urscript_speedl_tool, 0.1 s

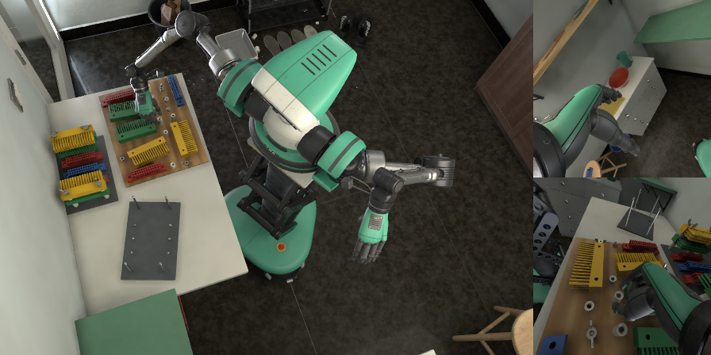R -333 1706 1030, 35 94 -1, -4 0 -100, 17, tips 15 25 125, 15 69 125, 6 44 75, -10 40 66, -21 39 60. L 356 1284 392, -1 100 0, 19 1 98, 96, tips 15 12 123, 21 -106 124, 4 -106 125, -13 -107 122, -28 -104 102. Base. Camera 1766, 6 91 41, 100 -7 0

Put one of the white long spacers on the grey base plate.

speedl(in_tool([-0.016, -0.003, 0.033, 0.00, 0.00, 0.00]), a=5) # right
rq_move(209) # right
set_thumb([0.000, 0.000, 0.000]) # right
set_index([0.000, 0.000, 0.000]) # right
set_middle([0.000, 0.000, 0.000]) # right
set_ring([0.000, 0.000, 0.000]) # right
set_little([0.000, 0.000, 0.000]) # right
speedl(in_tool([0.000, 0.000, 0.000, 0.00, 0.00, 0.00]), a=5) # left
rq_move(0) # left
set_thumb([0.000, 0.000, 0.000]) # left
set_index([0.000, 0.000, 0.000]) # left
set_middle([0.000, 0.000, 0.000]) # left
set_ring([0.000, 0.000, 0.000]) # left
set_little([0.000, 0.000, 0.000]) # left
set_base([0.000, 0.000, 0.00])
